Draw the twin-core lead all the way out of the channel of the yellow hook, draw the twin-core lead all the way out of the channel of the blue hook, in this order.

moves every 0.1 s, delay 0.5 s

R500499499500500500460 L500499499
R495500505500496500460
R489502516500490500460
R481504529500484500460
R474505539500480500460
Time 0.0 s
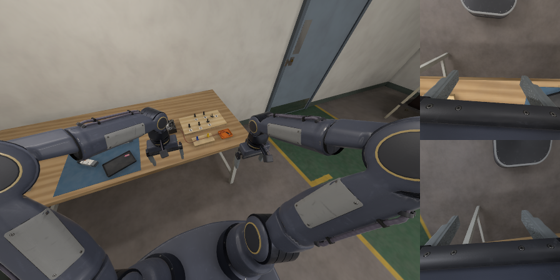C548 R542634339500600500405500470110e567535276 L453630340500600500405500470110e417545275

R470506544501477500467
R469507546501475500500
R470507544501476500500
R470508544501476500500
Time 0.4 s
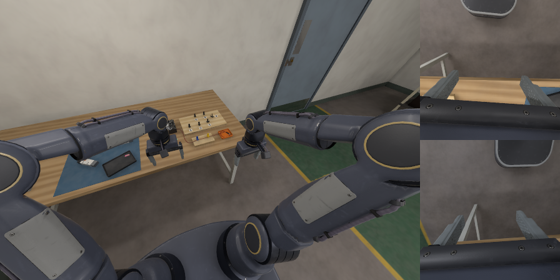C547 R539634344500600500408500461084e567536280 L453630340500600500405500470110e417545276

R470509546501475500500
R470510545500476500500
R470512545500476500500
R470514544501476501500
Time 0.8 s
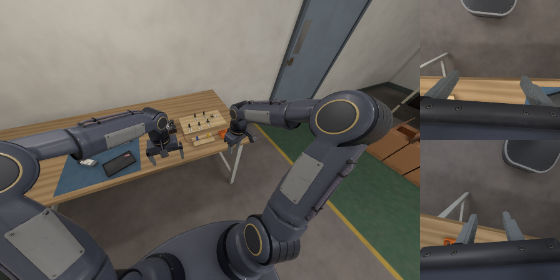C548 R527638362500600499427500432044e562541300 L453630340500600500405500470110e417545275

R471516544501475501500
R471517544501475500500
R471520544501475500500
R471523543501476500500
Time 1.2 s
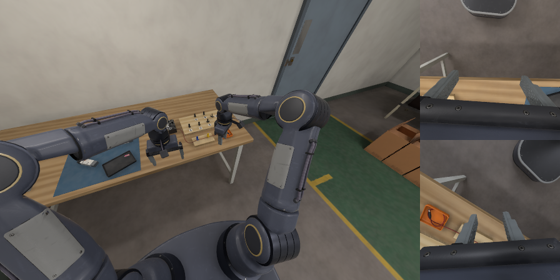C548 R514642382501600499455499411044e554551319 L453630340500600500405500470110e417545275

R475526538501477500500
R480525531501478500500
R484524525501480500500
R489519517502485500500
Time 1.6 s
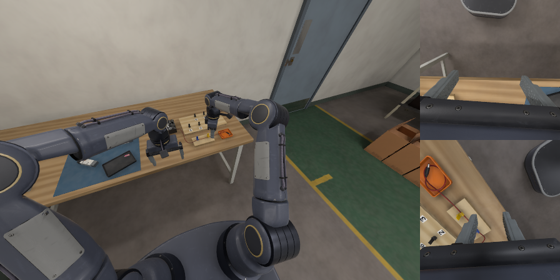C548 R502649401500600499489499401044e544566335 L453630340500600500405500470110e417545275

R492516512502489500500
R496510506501494500500e474539497
Re486522498
hold
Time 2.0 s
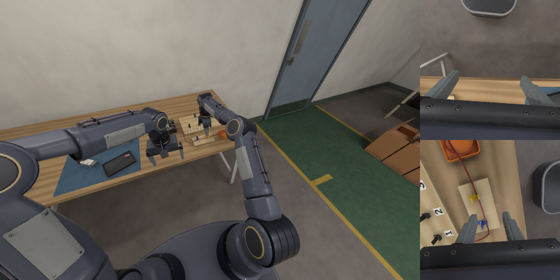C548 R492660416500600499523499403044e528589346 L453630339500600500405500470110e417545275

hold
L500500499
hold
R502502498500500500482
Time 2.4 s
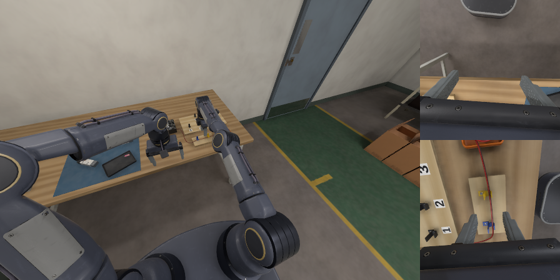C548 R489666421500600500536500407044e515608347 L453630339500600500405500470110e417545274

R504509497e510493503
R505516497e516492503
R505521497
R502523498
R501521498
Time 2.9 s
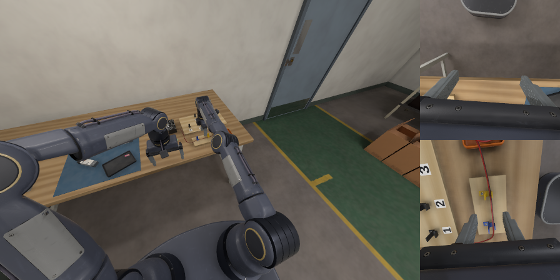C548 R489666421500600500536500407044e514609346 L453630339500600500405500470110e417545275

R500515498
R500511497
R501506498
hold
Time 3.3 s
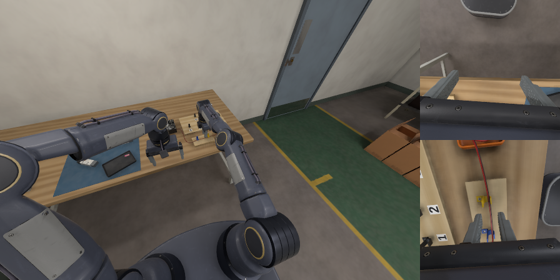C548 R490674421500600500536500407026e519607348 L453630339500600500405500470110e417545275

hold
R500499498500499500474
hold
hold
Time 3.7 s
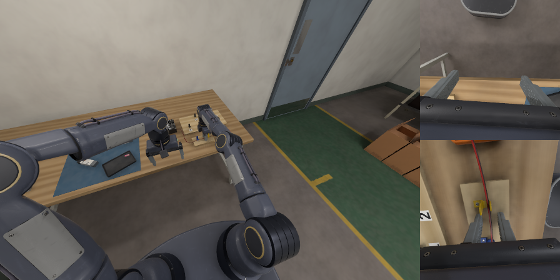C548 R490680421500600500536500407026e519611348 L453630339500600500405500470110e417545275

hold
hold
hold
hold
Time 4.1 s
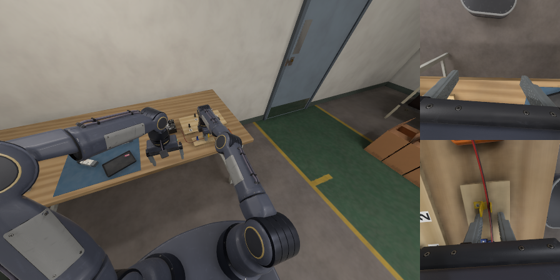C548 R490681421500600500537500407026e518612348 L453630339500600500405500470110e417545275

hold
hold
R500493498501501498500
R500488498503501495500
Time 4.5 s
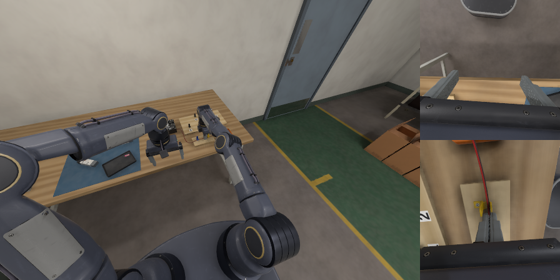C548 R490681421500600500537500407000e518613348 L453630339500600500405500470110e417545275

R500485498503500494500
R502486497503500494500
R503491494502500495500
R504494490501500497500
R504499488
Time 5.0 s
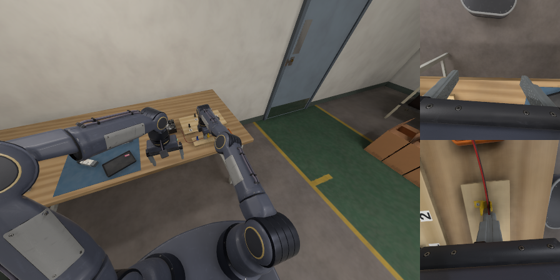C548 R490679421502600501536500407000e518612348 L453630339500600500405500470110e417545275

R504501489500500499500
R503501492
hold
hold
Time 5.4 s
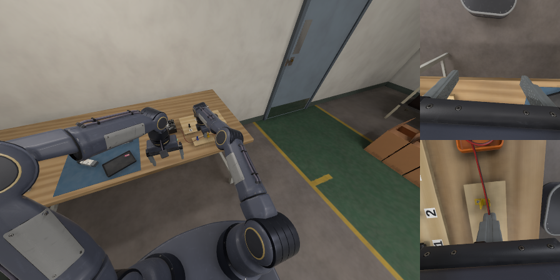C548 R491675420510599504536500407000e519604347 L453630339500600500405500470110e417545275

hold
hold
hold
R500499497
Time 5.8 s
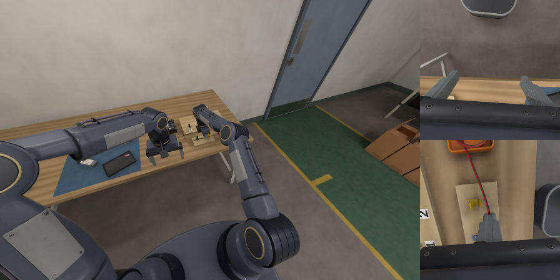C548 R492675416511599505536500407000e523597347 L453630339500600500405500470110e417545275

hold
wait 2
R500494501498500506500
R500489502496499511500
R501487500496497511500
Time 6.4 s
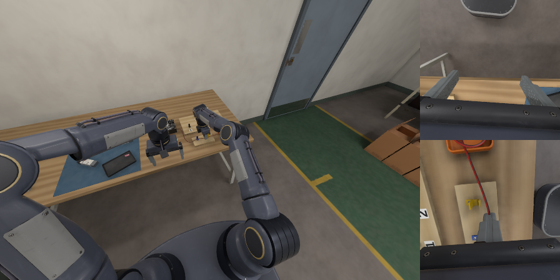C548 R492675416511599504536500407000e523597347 L453630339500600500405500470110e417545275

R500490495496494509500
R501494491498491506500
R502500488499489502500
R501507489501490499500
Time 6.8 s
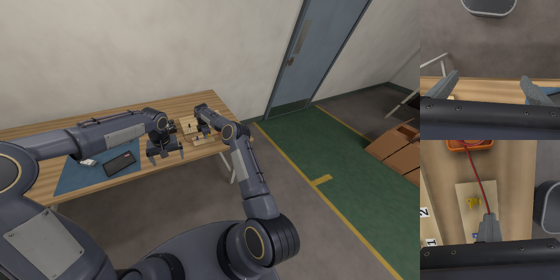C548 R492674417506600503536500407000e524597347 L453630339500600500405500470110e417545275

R500513492502492497500
R500516497502496497500
R499517499501499497500
R500513500
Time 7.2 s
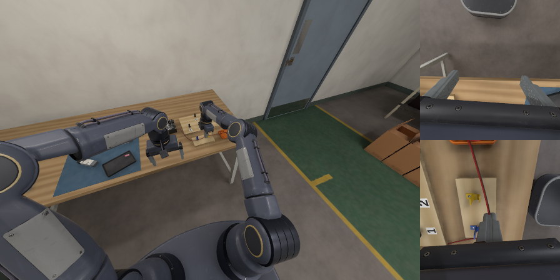C548 R492671415495600498545501411000e530595348 L453630339500600500405500470110e417545275

R500509500
R500504499501500500500
hold
hold
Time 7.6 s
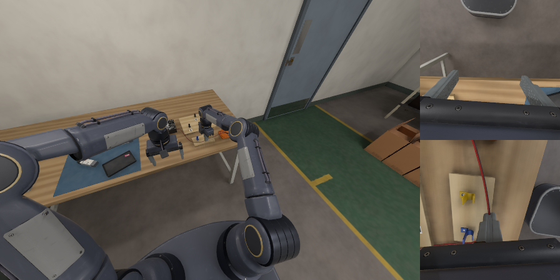C548 R492677412499600499553500415000e531594348 L453630339500600500405500470110e417545275

hold
R500499499500500500522
hold
R500499499
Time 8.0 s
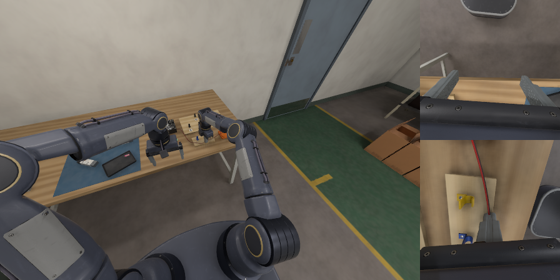C548 R492680412500600500553500415000e530597348 L453630339500600500405500470110e417545275

hold
hold
hold
R500494499
R501484499
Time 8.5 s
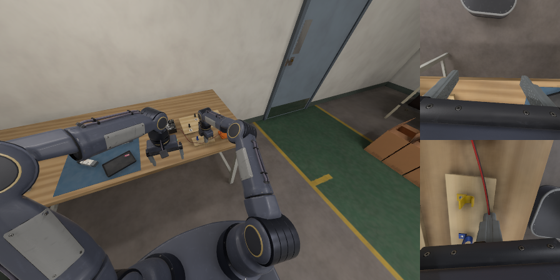C548 R492680413500600500553500415000e530596348 L453630339500600500405500470110e417545275

R500471499500500500538
R500459500
R499452502
R498453504
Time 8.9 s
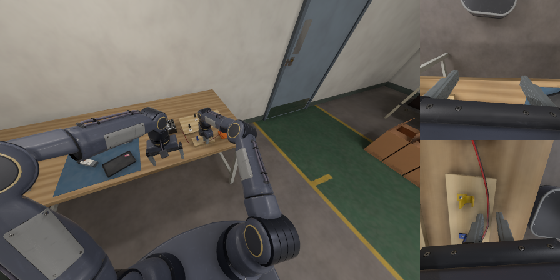C548 R492680413500600500553500415022e530596348 L453630339500600500405500470110e417545275

R498461504
R499471503
R499483501
hold
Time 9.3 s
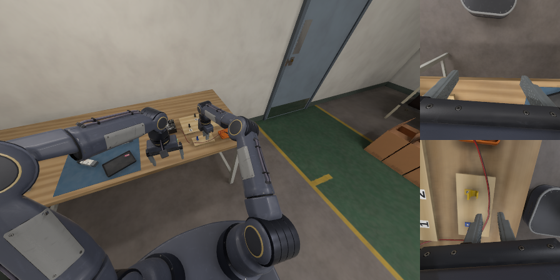C548 R492667413500600500553500415033e530591347 L453630339500600500405500470110e417545275

hold
hold
hold
hold
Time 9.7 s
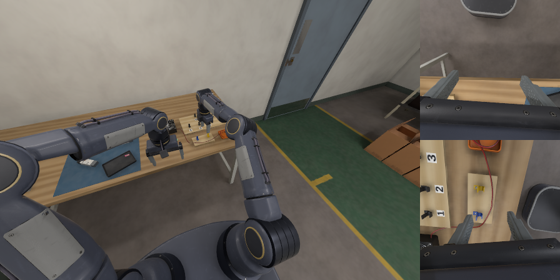C548 R491652415500600500553500415060e527587345 L453630339500600500405500470110e417545275

hold
hold
hold
hold
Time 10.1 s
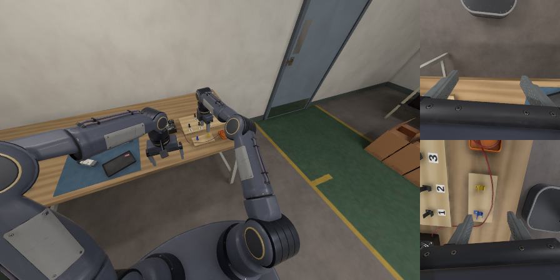C548 R491651415500600500553500415060e527587345 L453630339500600500405500470110e417545275

hold
hold
hold
hold
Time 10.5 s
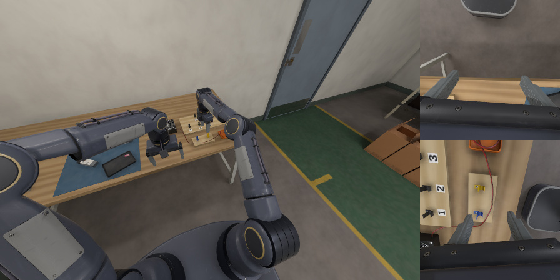C548 R491651415500600500553500415060e527587345 L453630339500600500405500470110e417545275

done
